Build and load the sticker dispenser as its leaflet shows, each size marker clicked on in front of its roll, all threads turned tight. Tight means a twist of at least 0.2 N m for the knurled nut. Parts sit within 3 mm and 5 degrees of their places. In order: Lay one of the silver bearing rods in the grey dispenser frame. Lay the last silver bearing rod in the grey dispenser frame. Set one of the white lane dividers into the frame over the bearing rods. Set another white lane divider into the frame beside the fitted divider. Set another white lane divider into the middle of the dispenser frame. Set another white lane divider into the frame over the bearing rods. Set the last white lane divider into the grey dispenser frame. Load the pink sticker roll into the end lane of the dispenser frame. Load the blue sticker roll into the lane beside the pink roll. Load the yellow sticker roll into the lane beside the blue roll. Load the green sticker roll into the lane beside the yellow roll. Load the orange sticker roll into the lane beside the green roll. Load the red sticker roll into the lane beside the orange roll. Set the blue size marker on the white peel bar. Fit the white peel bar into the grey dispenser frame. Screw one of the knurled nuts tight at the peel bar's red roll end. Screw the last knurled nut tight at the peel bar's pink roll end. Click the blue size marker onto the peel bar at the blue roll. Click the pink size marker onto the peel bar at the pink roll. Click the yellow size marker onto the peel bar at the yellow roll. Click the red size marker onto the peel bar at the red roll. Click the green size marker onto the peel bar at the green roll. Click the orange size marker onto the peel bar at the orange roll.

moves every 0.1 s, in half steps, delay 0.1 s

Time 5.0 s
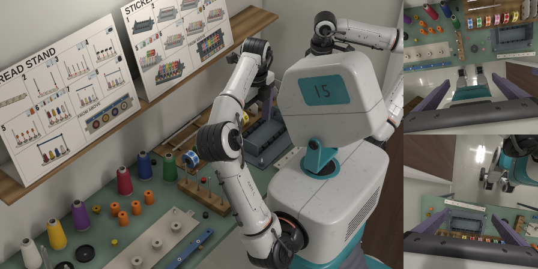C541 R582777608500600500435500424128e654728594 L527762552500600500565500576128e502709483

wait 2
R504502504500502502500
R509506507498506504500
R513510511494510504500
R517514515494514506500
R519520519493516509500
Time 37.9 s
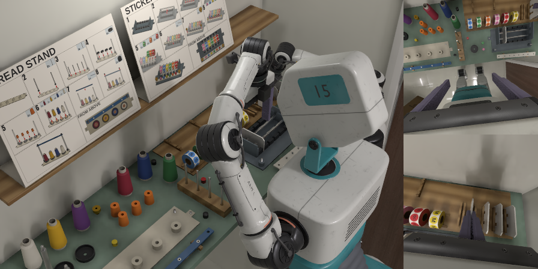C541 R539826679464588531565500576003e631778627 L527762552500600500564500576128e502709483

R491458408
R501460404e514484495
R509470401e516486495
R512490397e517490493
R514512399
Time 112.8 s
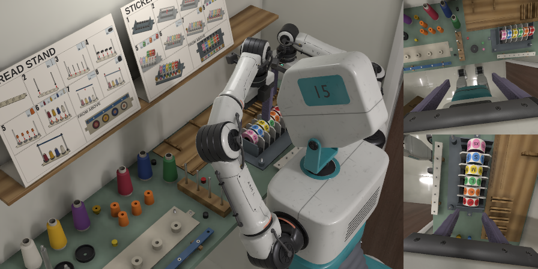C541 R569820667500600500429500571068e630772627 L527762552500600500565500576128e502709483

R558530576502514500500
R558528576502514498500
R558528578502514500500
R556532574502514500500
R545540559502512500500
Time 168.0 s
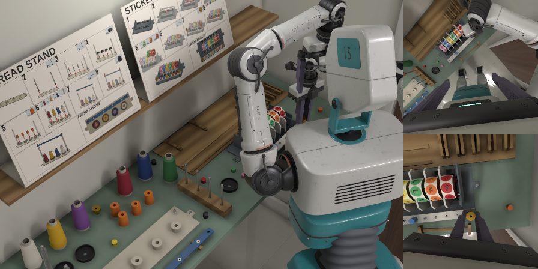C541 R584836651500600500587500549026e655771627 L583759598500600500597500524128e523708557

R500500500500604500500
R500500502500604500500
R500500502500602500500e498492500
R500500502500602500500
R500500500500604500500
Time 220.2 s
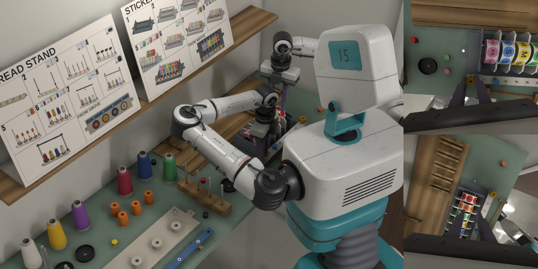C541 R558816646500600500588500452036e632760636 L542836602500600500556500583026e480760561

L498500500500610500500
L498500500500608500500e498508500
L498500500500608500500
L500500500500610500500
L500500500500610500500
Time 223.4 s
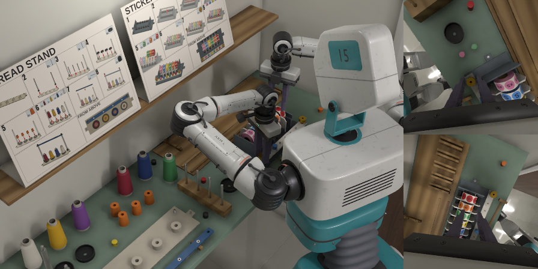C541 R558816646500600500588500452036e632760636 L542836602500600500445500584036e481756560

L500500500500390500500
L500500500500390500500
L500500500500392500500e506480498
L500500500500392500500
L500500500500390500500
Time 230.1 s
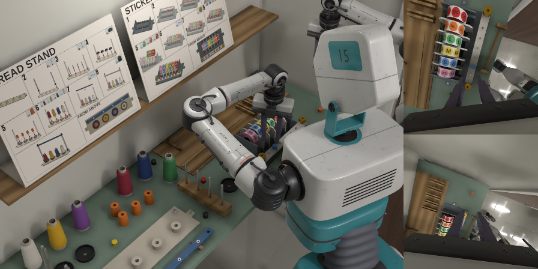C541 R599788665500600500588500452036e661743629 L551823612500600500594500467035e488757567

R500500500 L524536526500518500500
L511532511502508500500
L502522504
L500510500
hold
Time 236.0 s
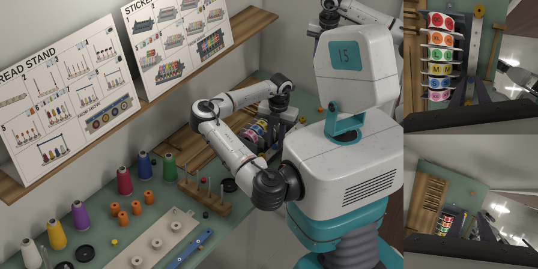C541 R599788665500600500588500452036e661743629 L555836617500600500590500457026e494765573

L498450498e500470494
L481438481e485460481
L454454455
L435476435
L426490427
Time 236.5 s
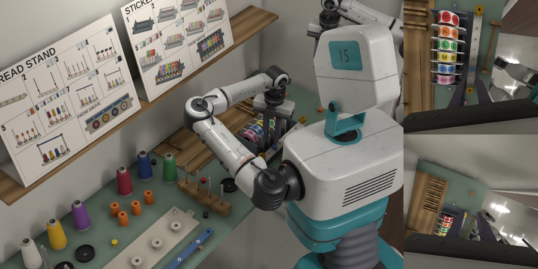C541 R599788665500600500588500452036e661744629 L546825608500600501590500457026e485758565

L424504426
L424520426
L435536435
L450552452e462522445
L470554470e477524468
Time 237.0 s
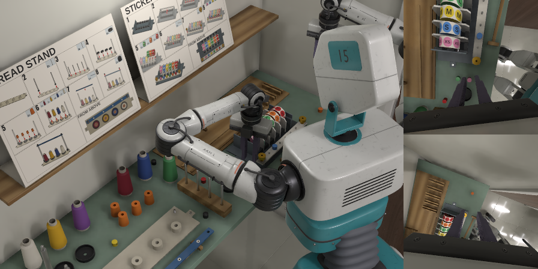C541 R599788665500600500588500452036e661744629 L529830592500600501590500457026e470762548

L487544487e491520489
L498526496
L500510500
hold
hold
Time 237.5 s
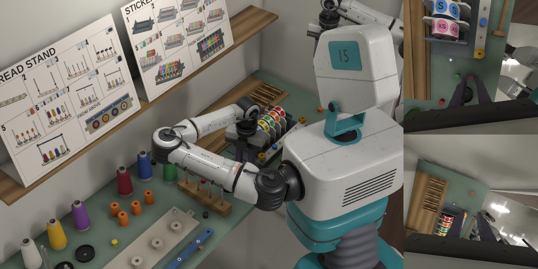C541 R599788665500600500588500452036e661744629 L527838589500600500590500457026e467766543

hold
L500500500
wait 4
L500502500
hold
hold
hold
L500524500
L498544500
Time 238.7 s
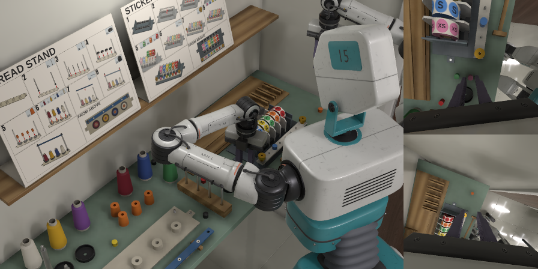C541 R599788665500600500588500452036e661743629 L527840589500600500590500457026e467767544

L498532500
hold
hold
L500500500500500500474
hold
hold
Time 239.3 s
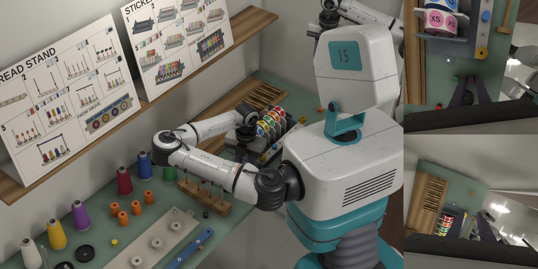C541 R599788665500600500588500452036e661743629 L526844589500600500590500457026e467769544

hold
hold
hold
L502494500
L506462506
L515430513
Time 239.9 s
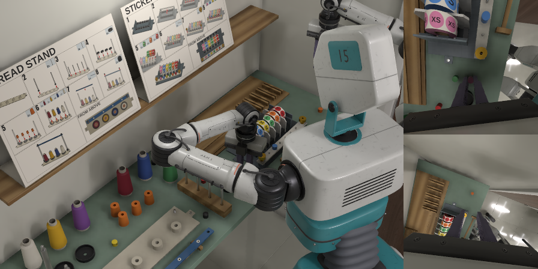C541 R599788665500600500588500452036e661744629 L527843589500600500590500457017e467769544

L534420531
L554430550
L569456563e562466576
L575484568
L569510563
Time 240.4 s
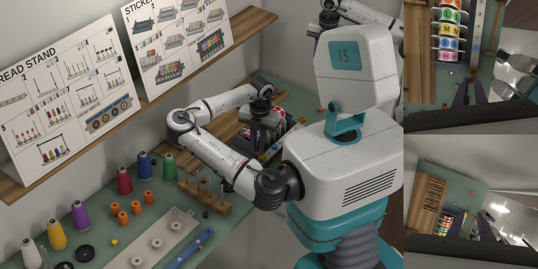C541 R599788665500600500588500452036e661743629 L542826603500600499590500457017e480759561

L556530550
L530536530
L509532511
L500520500
hold
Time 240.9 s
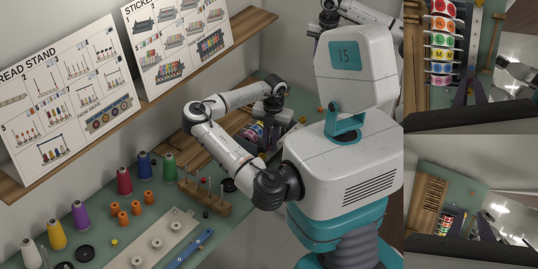C541 R599788665500600500588500452036e661743629 L550833610500600500590500457017e488763568

L500502500
hold
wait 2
L498508500
L498516498
L498518498
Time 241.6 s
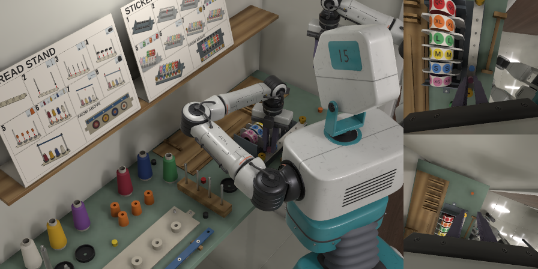C541 R599788665500600500588500452036e661743629 L549835610500600500590500457017e487763568

L500516500
L500510500
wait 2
L500510500
L500516500
L500522500
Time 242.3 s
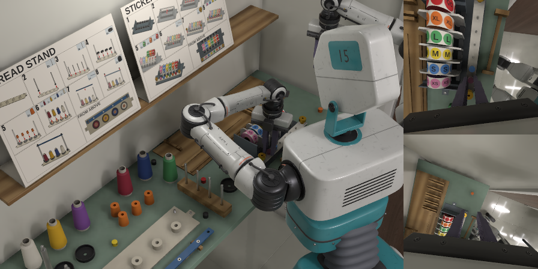C541 R599788665500600500588500452036e661743629 L549837610500600500590500457017e487765568

L500526500
L500526500
hold
L500528498
L500526498
L500520498
L500512498
L500504498
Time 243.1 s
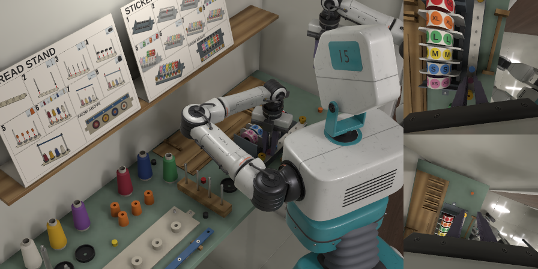C541 R599788665500600500588500452036e661744629 L549837610500600501590500457016e487765568

L500500500
L500498500
hold
hold
L500498498500500500510
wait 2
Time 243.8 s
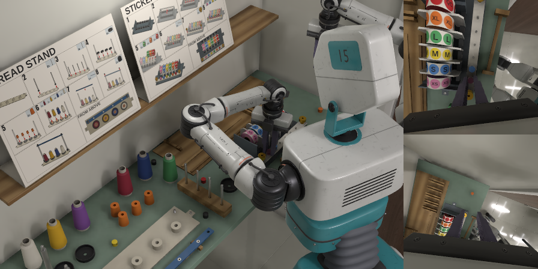C541 R599788665500600500588500452036e661743629 L549837610500600500590500457016e487765568

hold
L500498500
hold
L498482500
L498448498500498500500
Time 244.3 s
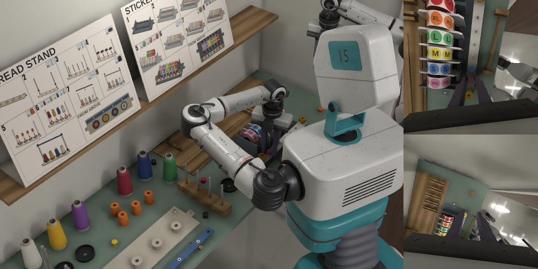C541 R599788665500600500588500452036e661743629 L549837610500600500590500457026e487765568

L481428487500490500500
L455436467500478500500e465464459
L434450453500468500500e447468438
L424462446498464500500e442480428
L422468444498464500500e444488422
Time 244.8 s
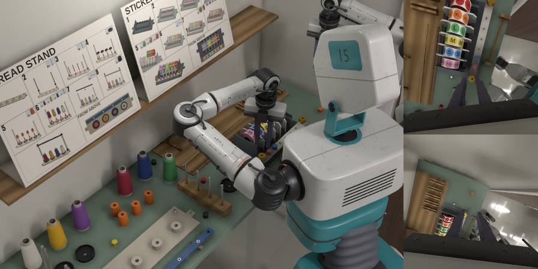C541 R599788665500600500588500452036e661743629 L541822604500600501596500471026e480757559

L422472444498462500500e448492418
L422472444498462500500
L422472444498462500500
L422476444498462500500
L419482442498462502500
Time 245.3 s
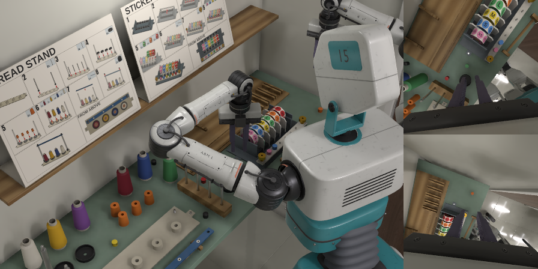C541 R599788665500600500588500452036e661743629 L519814588501600501600499506026e466756536

L417488442498462502500e475512406
L417494442498462500500e481518403
L417498442498464500500e487526407
L417500442498464502500e493528408
L419500442500462502500
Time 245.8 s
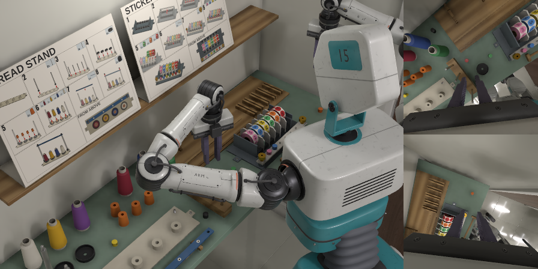C541 R599788665500600500588500452036e661743629 L497811572501600500591499541026e459761509

L419500442500462502500
L417500442498462502500
L419500442498462500500
L419502442498462500500
L419508442498464502500
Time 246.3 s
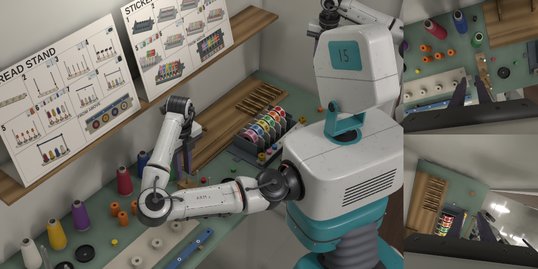C541 R599788665500600500588500452036e661743629 L474810556501600500571499571026e461769487

L420514444498464502500
L420522444500462502500
L422530446500462502500
L424536446500462500500
L424538448498462500500e518520471
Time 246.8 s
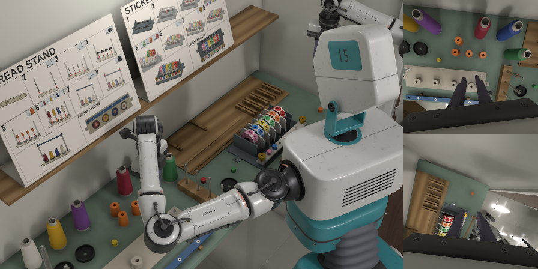C541 R599788665500600500588500452036e661743629 L452815541500600500542499591026e467776472

L424540448498464502500e518520473
L424540448500464502500e514514479
L426540447500462502500
L432544453500466502500
L445552462500472502500
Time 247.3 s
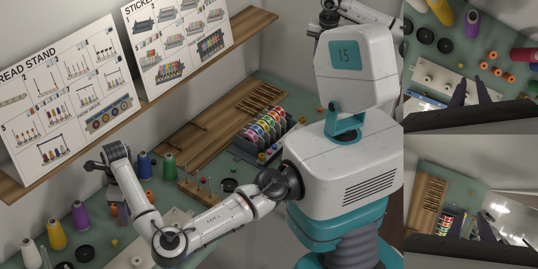C541 R599788665500600500588500452036e661743629 L430827525501600500504500600026e471780465

L462552475498482502500
L483542489
L496524498500498502500
L500510500
hold
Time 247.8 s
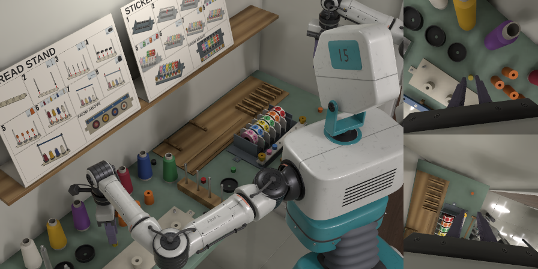C541 R599788665500600500588500452036e661743629 L423838520500600500492500600026e472780464

hold
hold
hold
L502524500
L502544502
L502532500
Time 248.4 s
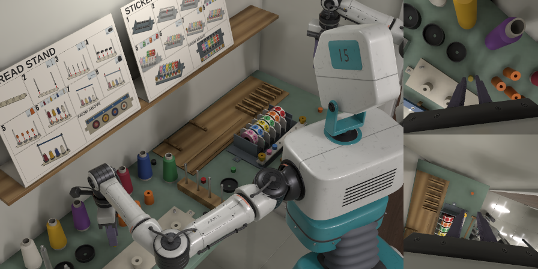C541 R599788665500600500588500452036e661743629 L424843520500600500492500600026e473780463

L500510500
hold
hold
L500500500500500500474
hold
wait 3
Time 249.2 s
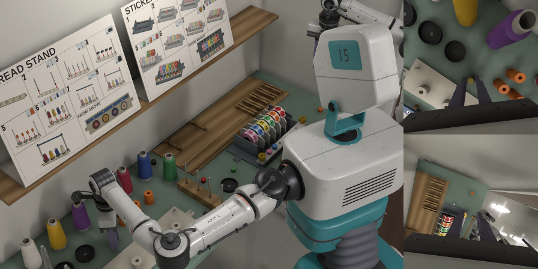C541 R599788665500600500588500452036e661743629 L424844520500600500492500600017e473780463

hold
L502494502
L509464507e498508504
L521432516500498500500
L545426533500494500500
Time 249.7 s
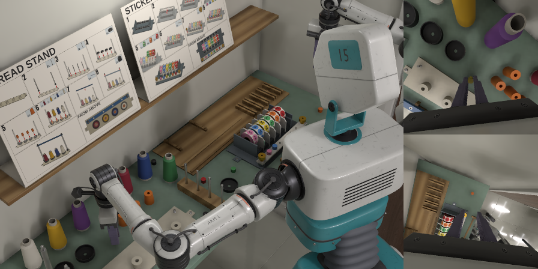C541 R599788665500600500588500452036e661743629 L425839521500600500492500600016e473781463

L566434549500492500500
L575440557500492498500
L577442558500492498500
L577442558500492498500
L579442558500490498500
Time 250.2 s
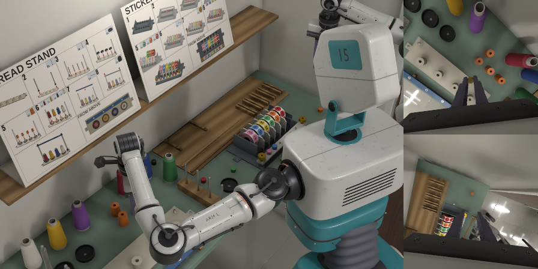C541 R599788665500600500588500452036e661743629 L443821535499600500485500599016e470779467

L579442558500490498500
L579446560500492498500
L581454562502492498500
L585464564502490498500
L587478566500490498500
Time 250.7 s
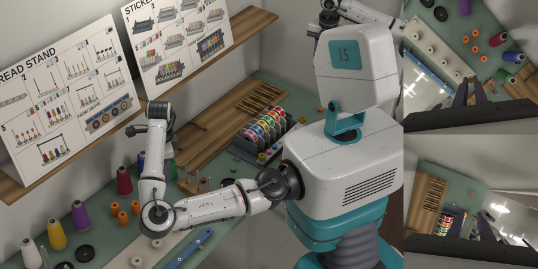C541 R599788665500600500588500452036e661743629 L465807551499600500476500597016e463772481

L589490567500490498500e486462573
L589496567502490498500e492460575
L589498567502490498500e496462581
L591500567502490498500e503460588
L590502569502490498500
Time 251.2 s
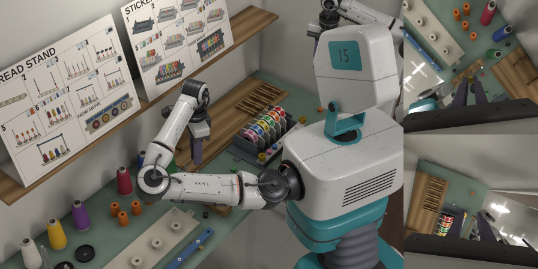C541 R599788665500600500588500452036e661743629 L489804569499600499467500594016e459761502

L590502569502492498500
L590502569502492498500
L590504569502490500500
L589510567502490500500e539470595
L589518567502490498500e545476591
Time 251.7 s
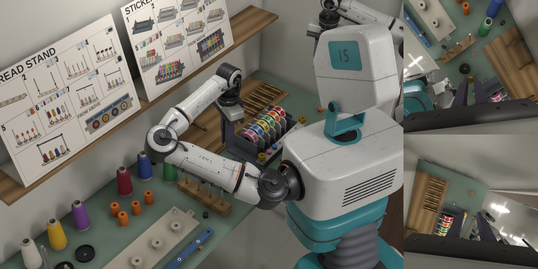C541 R599788665500600500588500452036e661743629 L516806590499600499458500591016e467750535

L587526568502490498500e549486589
L583536566502492500500
L581540564502492500500
L581542564502490498500
L581544566502490498500
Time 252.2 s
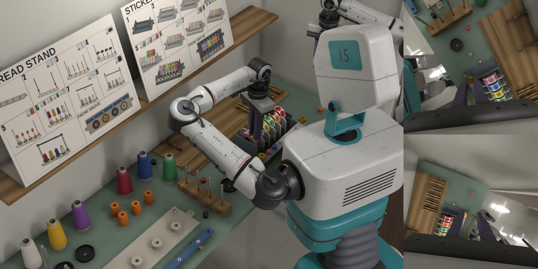C541 R599788665500600500588500452036e661743629 L538814605499600499451501587016e479749555

L581544564502490500500
L579546562502492500500
L568552555504492500500
L550556544504494500500
L526548526e528520520
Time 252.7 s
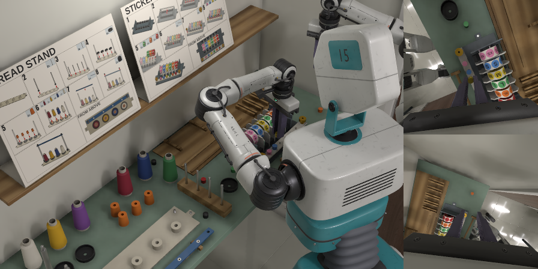C541 R599788665500600500588500452036e661743629 L560828622499600499444500583016e501756575

L507536510e506510506
L498520502
hold
hold
hold
L500500500
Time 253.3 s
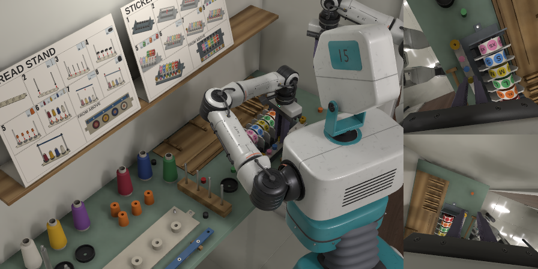C541 R599788665500600500588500452036e661743629 L561833623500600500444500583016e502757576

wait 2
L498508502500498500500
L498516502
L500518502
L500516500
L500512500
L500504500
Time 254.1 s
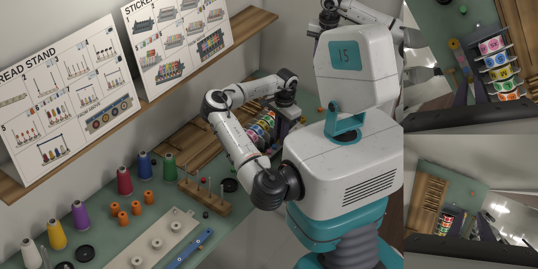C541 R599788665500600500588500452036e661743629 L560837623500600500443500582016e502759577

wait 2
L500510500
L500516500
L500520500
L500526500
L500528500
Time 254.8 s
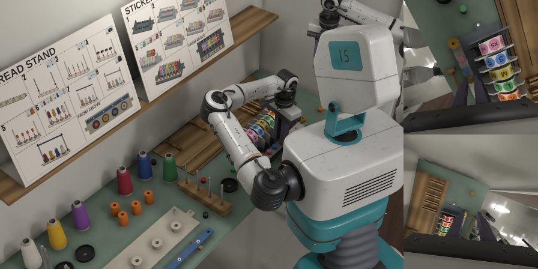C541 R599788665500600500588500452036e661743629 L560837623500600501443499582016e502759577

hold
L498528500498500498500
L498526500
L500520500
L500512500
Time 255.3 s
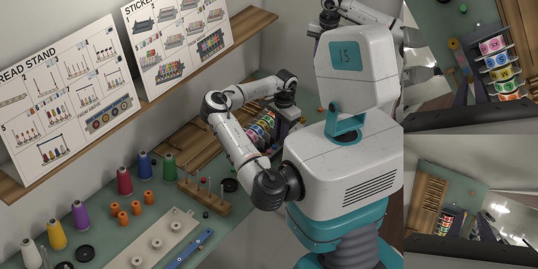C541 R599788665500600500588500452036e661743629 L560837623501600500443500582016e502760577

L500504500
L500500500
L500498500
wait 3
L500496500
hold
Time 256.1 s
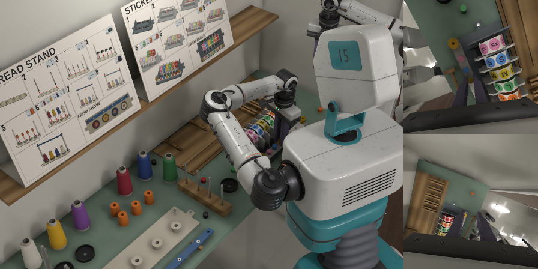C541 R599788665500600500588500452036e661743629 L560837623500600500443500582016e502760577

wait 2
R497504460500492500500 L500496500500500500510
R492508420500482500500
R490508398500478500500
R490508392500476500500
R490508388498474500500
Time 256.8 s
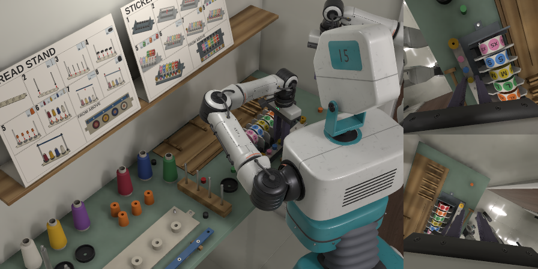C541 R597790648500600501593500464036e666744628 L560836623500600500443500582026e502759577

R489510386498474500500
R489510386498474500500e503486492
R489508386498474500500
R489508386498474500500
R490510388498474500500
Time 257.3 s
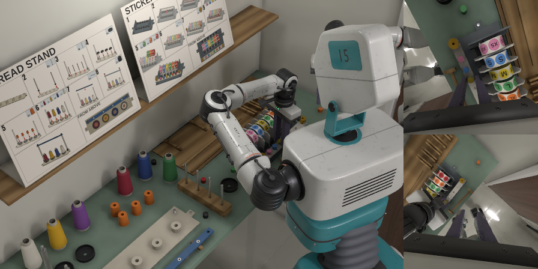C541 R594793615500600501599500490036e667740626 L560837623500600500443500582026e502759577

R490510388498476500500
R490508392496476500500
R491506410496480500500
R493504432498486500500
R495504462498492500500
